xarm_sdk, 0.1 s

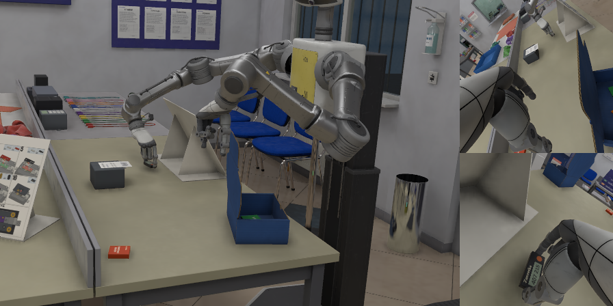R 617 -354 31, -13 -4 -99, -26 97 0, 40, tips 12 11 134, 16 87 135, 7 47 71, -11 45 63. L 574 428 291, 0 0 -100, -37 93 0, 51, tips 11 -5 134, 16 -97 135, 7 -47 80, -11 -44 71. Base. Camera 1001 1896 667, -30 -92 -25, -95 29 5
right.set_servo_cartesian([616.6, -353.5, 30.8, -180.0, -7.7, -164.9])
right.set_gripper_position(330)
right.move_thumb(12.1, 10.6, 133.7)
right.move_index(16.4, 87.1, 135.3)
right.move_middle(6.9, 47.1, 71.1)
right.move_ring(-10.6, 44.6, 62.8)
left.set_servo_cartesian([573.9, 427.9, 291.2, 179.9, -0.2, -158.0])
left.set_gripper_position(420)
left.move_thumb(11.0, -4.5, 134.2)
left.move_index(15.9, -97.3, 135.4)
left.move_middle(6.7, -46.7, 80.4)
left.move_ring(-10.5, -43.7, 70.9)
base.move(0.0, 0.0, 0.0)

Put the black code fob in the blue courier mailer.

right.set_servo_cartesian([616.5, -353.6, 66.9, -180.0, -7.8, -165.4])
right.set_gripper_position(208)
right.move_thumb(13.0, 28.4, 131.9)
right.move_index(17.6, 69.9, 133.2)
right.move_middle(6.9, 48.1, 68.1)
right.move_ring(-10.5, 45.0, 60.8)
left.set_servo_cartesian([573.5, 428.0, 291.3, 180.0, -0.2, -158.0])
left.set_gripper_position(419)
left.move_thumb(10.9, -4.8, 134.2)
left.move_index(15.9, -97.5, 135.4)
left.move_middle(6.7, -46.7, 80.3)
left.move_ring(-10.6, -44.1, 70.4)
base.move(0.0, -0.2, 0.0)
